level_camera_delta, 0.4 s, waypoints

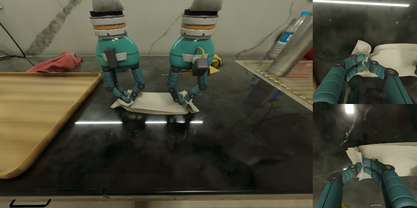R 72 182 229, 0 100 1, -100 0 2, 0, tips 0 -14 146, 12 2 146, -12 3 146. L -76 183 236, 4 100 0, 100 -4 -2, 0, tips 0 7 145, 12 -7 146, -12 -5 146. Base. Head 0 42. Camera 1052, 0 67 74, 100 0 0

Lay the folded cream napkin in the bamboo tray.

R500500500t500524489i500485492m500484492 L495500500500500500543t500524500i500477501m500476501 B500500500
